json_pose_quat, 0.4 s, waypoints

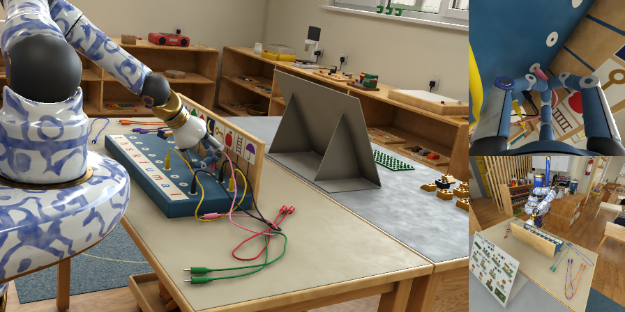R 589 111 817, 66 -22 -72, 69 -20 70, 2, tips 0 -7 130, 10 4 133, -8 3 133. Base. Camera -364 -764 1244, 73 62 -30, 67 -73 12
{"arm": {"position": [0.589, 0.111, 0.817], "rotation": [0.310, 0.743, 0.553, 0.213], "gripper": 0.002, "thumb": [0.000, -0.007, 0.130], "index": [0.010, 0.004, 0.133], "middle": [-0.008, 0.003, 0.133]}, "base": [0.000, 0.000, 0.000]}

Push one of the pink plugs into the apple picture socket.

{"arm": {"position": [0.589, 0.111, 0.804], "rotation": [0.309, 0.743, 0.554, 0.212], "gripper": 0.000, "thumb": [0.000, -0.004, 0.128], "index": [0.000, -0.001, 0.126], "middle": [0.002, -0.001, 0.126]}}
